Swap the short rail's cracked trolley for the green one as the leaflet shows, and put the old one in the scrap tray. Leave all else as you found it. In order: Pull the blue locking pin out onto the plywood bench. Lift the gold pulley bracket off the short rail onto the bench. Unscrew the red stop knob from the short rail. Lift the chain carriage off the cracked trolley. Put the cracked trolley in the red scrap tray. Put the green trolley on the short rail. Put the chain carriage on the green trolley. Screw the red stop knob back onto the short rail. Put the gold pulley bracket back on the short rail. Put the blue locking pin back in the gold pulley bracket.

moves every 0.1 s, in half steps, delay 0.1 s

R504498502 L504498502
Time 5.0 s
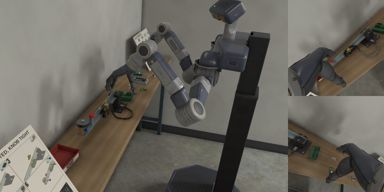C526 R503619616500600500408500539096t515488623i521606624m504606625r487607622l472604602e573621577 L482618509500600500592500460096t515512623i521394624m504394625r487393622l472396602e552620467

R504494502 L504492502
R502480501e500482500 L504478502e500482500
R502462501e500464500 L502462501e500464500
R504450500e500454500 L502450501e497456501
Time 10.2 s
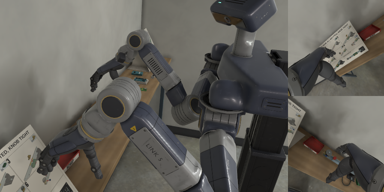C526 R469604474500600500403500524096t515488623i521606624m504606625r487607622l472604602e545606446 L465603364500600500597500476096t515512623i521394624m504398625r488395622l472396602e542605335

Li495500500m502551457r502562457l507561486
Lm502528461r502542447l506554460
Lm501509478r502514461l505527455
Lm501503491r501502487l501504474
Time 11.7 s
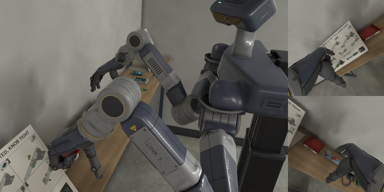C526 R469604474500600500403500524096t515488623i522605624m505606625r488568617l474580609e545606446 L465603364500600500597500476072t515512623i515395624m506457574r490460566l478461560e541605335

Rr502486460l505473456
Rr501499487l501496474
Rr500500498l500500491
Rr500500498
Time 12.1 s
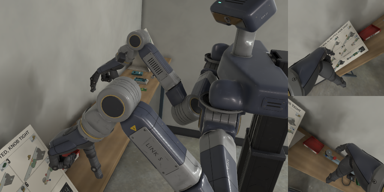C526 R469604474500600500403500524096t515488623i524605624m506606625r490540569l479538565e545606446 L465603364500600500597500476072t515512623i515395624m506457574r490460566l478461560e541605335

Rl500500498
Rl500500498
Rr500500498
Rr500500499l500500498
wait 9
R501500507500498500500t500501500i500499500m500499500 L502500508499502502500t500499500i500502501
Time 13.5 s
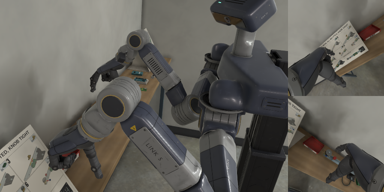C526 R469604474500600500403500524096t515488623i524605624m506606625r490540566l478539560e545606446 L465603364500600500597500476072t515512623i515395624m506457574r490460566l478461560e541605335

R489510528500486500500t500509501i500488501m500491500 L506510535495512509500t500491502i500515502
R477522551500474500500t500512501i500485501m500488500 L508520566490522515500t500488501i500517501
R472528562499468502500t500513501m500488500 L507524581488528518500t500485501
R471528564499468502500t500504500m500495500 L507524581489528521500t500489500i500510500e499536511
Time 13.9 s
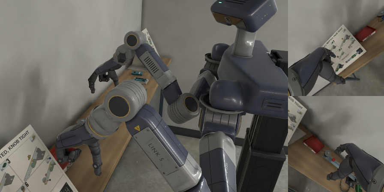C526 R466607481500600501401500511082t515498624i524592625m506597625r490540566l478539560e541606449 L466606373492600495594506465054t515502625i515410625m506457574r490460566l478461560e541609336

R470526561500468500500t500504500m500495500 L508526579489528521500t500489500i500513500
R471524559500468500500t500508500i500496500m500495500r500500499l501501499 L508526574490528519500t500488500i500513500
R472526560499468502500t500502500i499500500m500498500r499500500 L509526577490528519500t500489500i500512500
R472526560499468502500i500501500r499500500e457488547 L509526577490528519500t500490500i500505500
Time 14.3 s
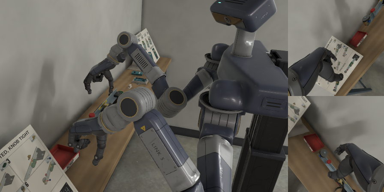C526 R458613494500600500401500486069t515505624i524588625m506590625r490540566l479539560e531605457 L466612390476597490582515445033t515488625i515424625m506457574r490460566l478461560e540616338

R476522553500472500500r500500501 L509526577488528518500t500491500i500504500
R482518542500478500500 L509526577488528518500t500497499i500506499e490526515
R489512528499484502500 L509526577489528521500t502481495i503524493m500500498r500500498l501499498e491526518
R496506516499490502500 L508526574489528521500t500497500i500503500m500499500r500500501l500499500e488528518
